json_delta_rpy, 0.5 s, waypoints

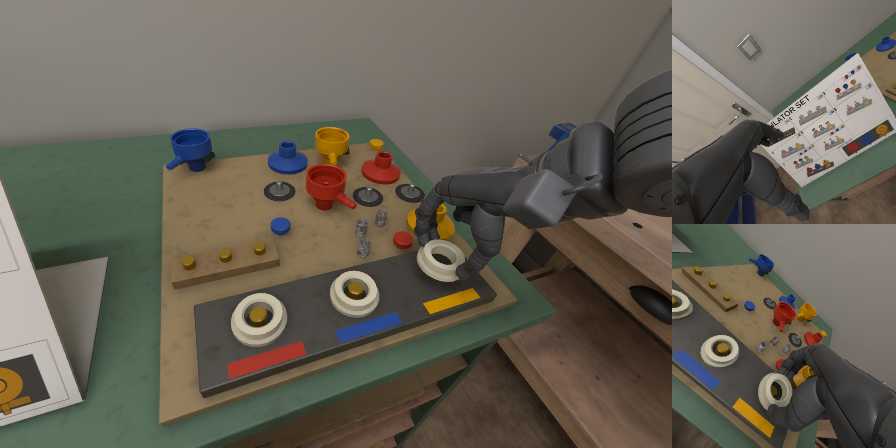R 384 -273 78, 0 0 -100, 99 14 0, 42, tips 15 16 124, 23 74 125, 7 73 126, -10 42 56, -22 42 51. L 328 400 333, 0 0 -100, -100 0 0, 96, tips 15 12 123, 21 -106 124, 4 -106 125, -13 -107 122, -28 -104 102. Base. Head -22 30. Camera 201 -34 347, 66 -32 -68, -36 -93 9

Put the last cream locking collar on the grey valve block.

{"right": {"position": {"x": 0.2, "y": 0.4, "z": -2.4}, "rotation": {"roll": -0.1, "pitch": 0.1, "yaw": -0.2}, "grip": 0.29, "thumb": {"thumb_x": 0.5, "thumb_y": 12.1, "thumb_z": -1.2}, "index": {"index_x": -0.7, "index_y": -5.4, "index_z": -0.9}, "middle": {"middle_x": -0.1, "middle_y": -6.0, "middle_z": -1.5}, "ring": {"ring_x": -1.0, "ring_y": 1.0, "ring_z": -1.0}, "little": {"little_x": 0.5, "little_y": -0.4, "little_z": 0.2}}, "left": {"position": {"x": 0.4, "y": 0.5, "z": -0.3}}, "base": {"forward": 0.0, "left": -0.1, "turn_left": 0.0}, "head": {"pan": 0.2, "tilt": 0.0}}
